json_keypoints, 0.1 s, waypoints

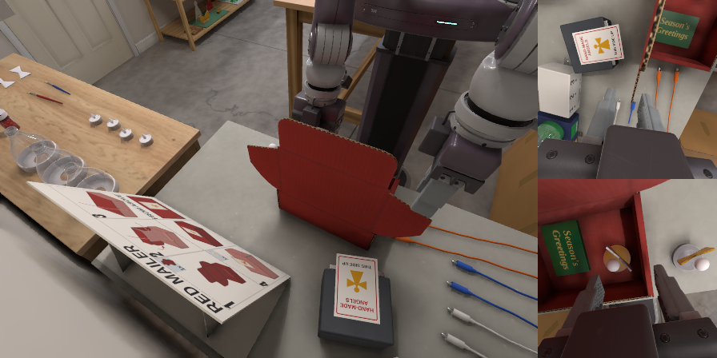R 507 -83 135, 22 0 -98, 0 -100 0, 64. L 620 147 258, 14 -7 -99, -99 -2 -14, 30. Base. Camera 906 90 615, -47 -36 -80, -52 85 -8
{"right": {"points": [480.4, -83.4, 252.5, 507.1, -41.3, 135.5, 507.1, -125.5, 135.5]}, "left": {"points": [603.2, 155.8, 376.7, 595.5, 146.9, 254.6, 645.1, 147.8, 261.7]}, "base": [0.0, 0.0, 0.000]}

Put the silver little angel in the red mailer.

{"right": {"points": [471.2, -117.1, 254.4, 501.4, -78.1, 138.2, 501.3, -156.3, 138.3]}, "left": {"points": [603.0, 156.4, 376.7, 595.3, 147.5, 254.7, 644.9, 148.3, 261.8]}, "base": [-1.0, 0.1, 0.000]}
